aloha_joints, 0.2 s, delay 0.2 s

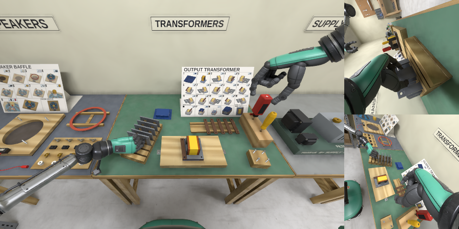R joints 38 63 -5 115 98 -94 -4, 397 -262 370, -13 12 -98, 71 71 0, 25, tips 15 19 124, 15 75 125, 6 43 74, -10 40 66, -21 39 60. L joints 3 55 -31 105 121 -26 -156, 461 160 72, 87 -27 -42, 30 95 0, 19, tips 16 -23 124, 15 -70 125, 7 -44 64, -10 -41 57, -22 -41 52. Torso joints 343. Base. Head 0 42. Camera 101 0 584, 72 0 -70, 0 -100 0
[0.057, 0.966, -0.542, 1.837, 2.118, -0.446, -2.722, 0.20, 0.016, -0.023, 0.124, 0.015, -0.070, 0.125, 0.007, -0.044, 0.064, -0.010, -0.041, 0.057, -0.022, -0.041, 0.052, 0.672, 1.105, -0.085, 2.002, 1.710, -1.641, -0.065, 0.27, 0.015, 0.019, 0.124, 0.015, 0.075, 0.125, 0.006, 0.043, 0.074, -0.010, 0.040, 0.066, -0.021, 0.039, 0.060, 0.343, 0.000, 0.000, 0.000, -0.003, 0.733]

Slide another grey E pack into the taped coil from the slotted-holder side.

[0.261, 1.104, -0.714, 2.012, 1.970, -0.339, -2.243, 0.05, 0.016, -0.039, 0.120, 0.017, -0.054, 0.121, 0.007, -0.044, 0.063, -0.010, -0.043, 0.056, -0.021, -0.041, 0.051, 0.668, 1.105, -0.082, 2.002, 1.710, -1.639, -0.067, 0.26, 0.015, 0.019, 0.124, 0.015, 0.075, 0.125, 0.006, 0.044, 0.074, -0.010, 0.040, 0.065, -0.021, 0.039, 0.060, 0.344, 0.000, 0.000, 0.000, -0.003, 0.733]
